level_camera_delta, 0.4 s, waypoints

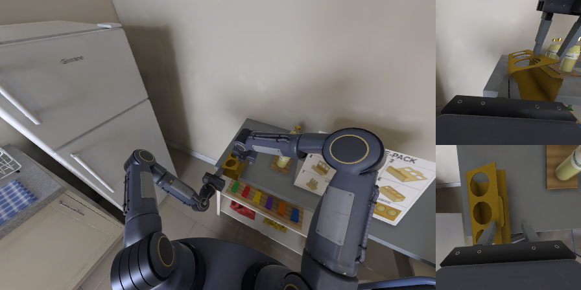R 141 598 475, 16 94 30, 88 0 -47, 56. L 24 664 469, 47 0 88, 88 0 -47, 1. Camera 703, 0 72 70, 100 0 0

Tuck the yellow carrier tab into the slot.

R502515499500500500500 L500501500499500499499
